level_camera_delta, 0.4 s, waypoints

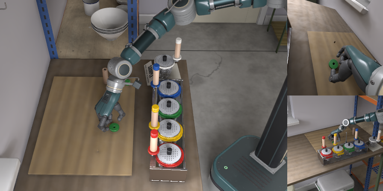R -101 1026 805, 18 97 -17, -67 0 -74, 30, tips 16 16 107, 16 78 107, 6 44 74, -10 41 66, -21 39 60. Base. Camera 1047, 1 73 68, 100 -1 0

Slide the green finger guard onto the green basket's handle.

R502517499500501500501t500500500i500500500m500500500l500500500 B500500500
